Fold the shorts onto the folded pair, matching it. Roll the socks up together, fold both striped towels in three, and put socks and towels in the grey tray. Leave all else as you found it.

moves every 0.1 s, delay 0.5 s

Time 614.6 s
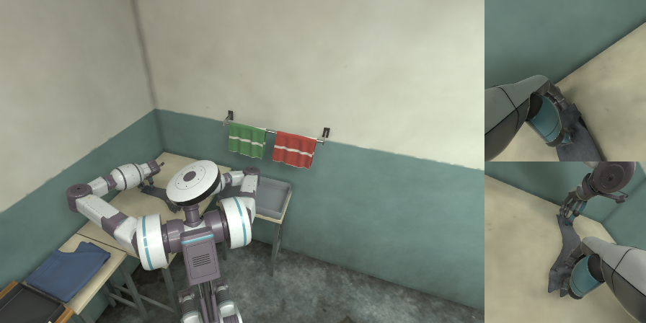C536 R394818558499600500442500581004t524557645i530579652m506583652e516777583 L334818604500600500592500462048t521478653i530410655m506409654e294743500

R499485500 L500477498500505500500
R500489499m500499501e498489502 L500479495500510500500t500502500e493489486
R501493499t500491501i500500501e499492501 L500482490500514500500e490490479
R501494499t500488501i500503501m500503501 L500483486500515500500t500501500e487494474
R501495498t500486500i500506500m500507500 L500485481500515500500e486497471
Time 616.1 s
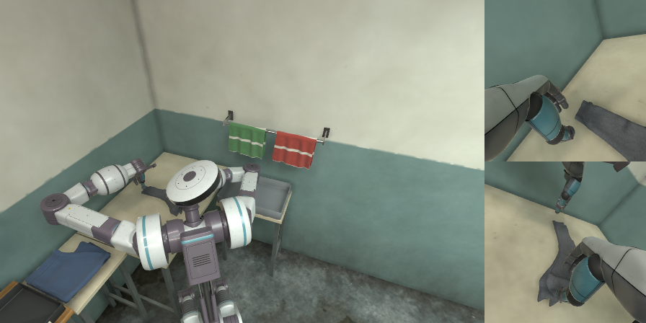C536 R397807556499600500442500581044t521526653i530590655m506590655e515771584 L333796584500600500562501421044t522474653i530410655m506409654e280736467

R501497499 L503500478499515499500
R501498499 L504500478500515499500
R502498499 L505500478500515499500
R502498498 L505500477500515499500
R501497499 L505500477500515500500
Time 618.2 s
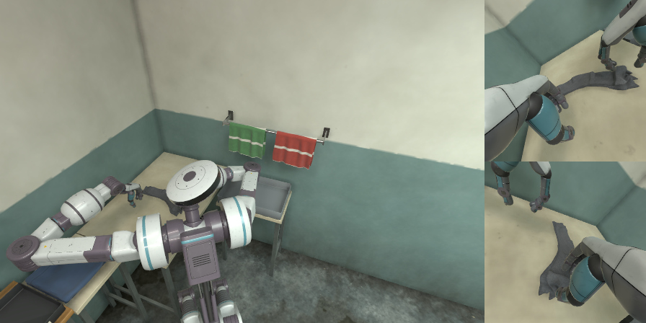C536 R399804553500600500442500581044t521526653i530590655m506590655e516769585 L340794545500600500482500402044t522474653i530410655m506409654e277746420

R502511498501501501500
R502511498502501501500
R501511499e502504499
R501512499501500501500e502504498
R500512500
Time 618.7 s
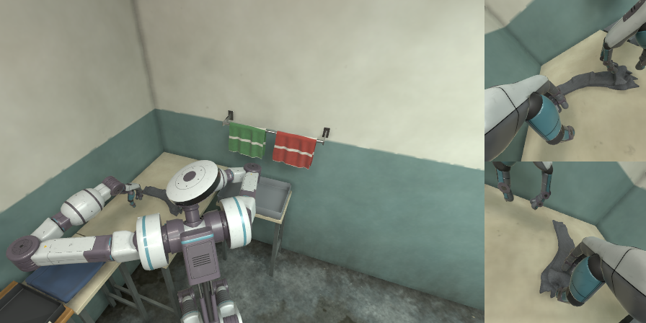C536 R400808552499600501443498582044t521526653i530590655m506590655e517773584 L340794545500600500482500402044t522474653i530410655m506409654e277746420

R500511500
R500510500
R500508500
R500506500
R500504500
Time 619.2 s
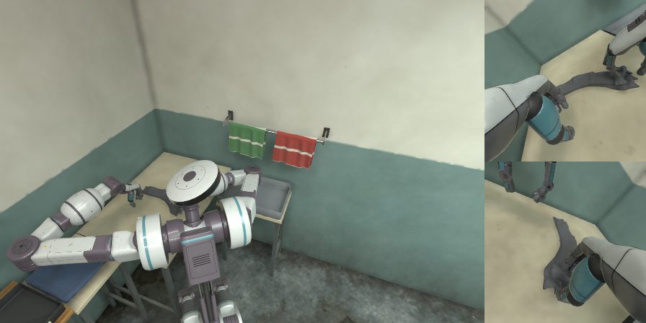C536 R400814552497600503443495582044t521526653i530590655m506590655e518776583 L340794545500600500482500402044t522474653i530410655m506409654e277746420

R500503500
hold
hold
R499502501t500504500i500495500m500497500
R499502502t500506500i500494500m500495500
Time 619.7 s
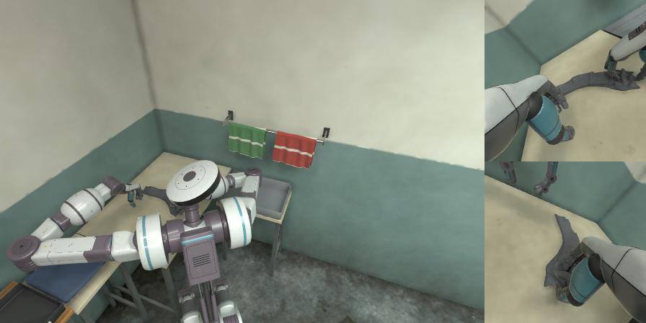C536 R400818552497600504443495582044t521526653i529590655m506590654e519779582 L340794545500600500482500402044t522474653i530410655m506409654e277746420

R498502503i500494500
R498502503501500500500t500505500i500493500m500495500
R499502502t500504500i500494500m500495500
R499503502t500504500i500494500m500495500
R498503503t500505500i500493499m500495500
R498503503501500501500i500493499m500495500
Rt500505500i500493500m500495501
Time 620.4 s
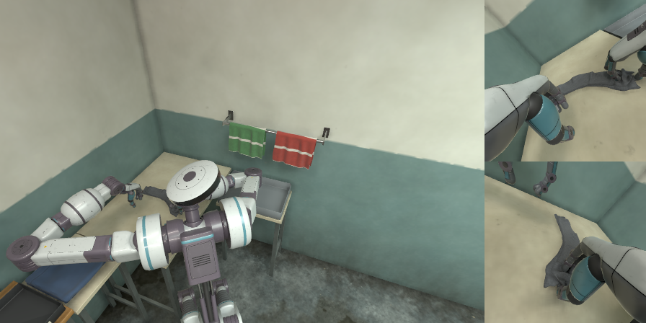C536 R400818553497600504443495582034t521531653i529585655m506586654e518779582 L340794545500600500482500402044t522474653i530410655m506409654e277746420

R499503502t500506500m500495500
R498503503501501500500t500507500i500495500m500495500
R498503504t500507499i500493499m500494499
R498503503502500501500t500507499i500494500m500495500
R498503503t500508499i500494500m500495500e502499500
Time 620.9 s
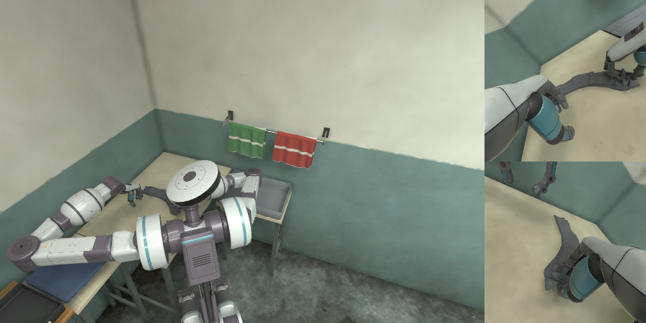C536 R399818554496600505443493582023t521534654i529576654m506578654e519779582 L340794545500600500482500402044t522474653i530410655m506409654e277746420

R499503503502500501500i500494500m500495500e501499500
R499503503502500501500t500506500i500494499m500495500e502501500
Rt500502500i500494499m500495500e501502500
R500504501501500501500m500494500 L500500501
R500504501m500494500
